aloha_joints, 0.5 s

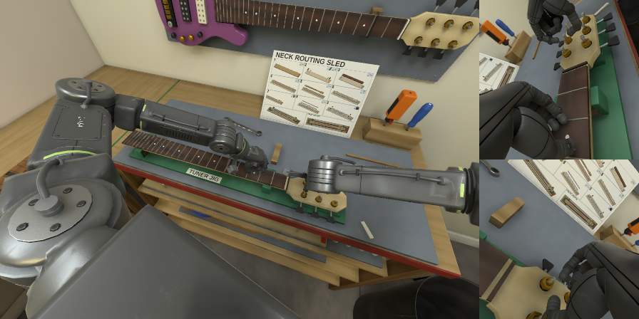R joints 94 10 -121 102 46 -64 107, 493 34 95, 0 0 -100, 100 9 0, 13, tips 14 22 90, 14 57 92, 5 36 62, -8 34 56, -18 33 49. L joints 78 66 -107 119 56 -33 24, 447 197 82, 0 0 -100, -73 68 0, 19, tips 13 -24 104, 18 -55 105, 3 -56 105, -11 -56 102, -23 -58 92. Torso joints 852. Base. Head 33 52. Camera 113 42 615, 51 34 -79, 55 -84 0
[1.369, 1.159, -1.870, 2.073, 0.983, -0.575, 0.417, 0.24, 0.013, -0.024, 0.104, 0.018, -0.055, 0.105, 0.003, -0.056, 0.105, -0.011, -0.056, 0.102, -0.023, -0.058, 0.092, 1.646, 0.177, -2.111, 1.787, 0.803, -1.120, 1.861, 0.16, 0.014, 0.022, 0.090, 0.014, 0.057, 0.092, 0.005, 0.036, 0.062, -0.008, 0.034, 0.056, -0.018, 0.033, 0.049, 0.852, 0.000, 0.000, 0.000, 0.583, 0.909]

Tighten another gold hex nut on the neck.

[1.351, 1.151, -1.875, 2.055, 0.963, -0.558, 0.423, 0.30, 0.012, -0.020, 0.104, 0.018, -0.059, 0.106, 0.003, -0.056, 0.105, -0.011, -0.056, 0.102, -0.023, -0.058, 0.092, 1.709, 0.310, -2.205, 1.830, 0.764, -0.602, 1.314, 0.16, 0.014, 0.022, 0.090, 0.014, 0.057, 0.092, 0.005, 0.037, 0.062, -0.008, 0.033, 0.055, -0.018, 0.033, 0.050, 0.852, 0.000, 0.000, 0.000, 0.582, 0.909]
